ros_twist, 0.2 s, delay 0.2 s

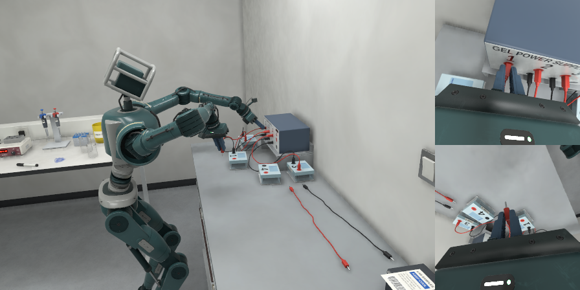R 415 -139 193, 30 16 -94, -76 63 -14, 11. L 741 180 158, 70 -10 -71, -13 -99 0, 11. Base. Camera 38 -1619 765, 22 91 -34, 96 -26 -6

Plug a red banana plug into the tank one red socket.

right_twist: {linear: {x: 0.000, y: 0.000, z: 0.000}, angular: {x: 0.00, y: 0.00, z: 0.00}}
right_gripper: {position: 0.000}
left_twist: {linear: {x: 0.000, y: 0.000, z: 0.000}, angular: {x: 0.00, y: 0.00, z: 0.00}}
left_gripper: {position: 0.025}
cmd_vel: {linear: {x: 0.000, y: 0.000}, angular: {z: 0.00}}
